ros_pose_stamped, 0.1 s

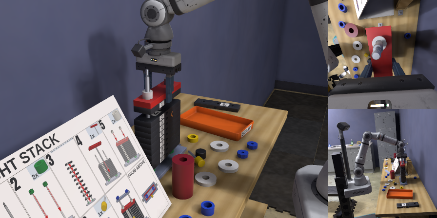R 548 -88 1033, 0 -1 -100, 97 -26 0, 50. Camera 347 801 1378, 19 -90 -39, -98 -21 0
pose: {position: {x: 0.5485, y: -0.0878, z: 1.0331}, orientation: {x: 0.794, y: 0.608, z: -0.002, w: 0.003}}
gripper: {position: 0.0500}

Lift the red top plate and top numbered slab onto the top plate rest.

pose: {position: {x: 0.5479, y: -0.0876, z: 1.0458}, orientation: {x: 0.794, y: 0.608, z: -0.001, w: 0.003}}
gripper: {position: 0.0399}
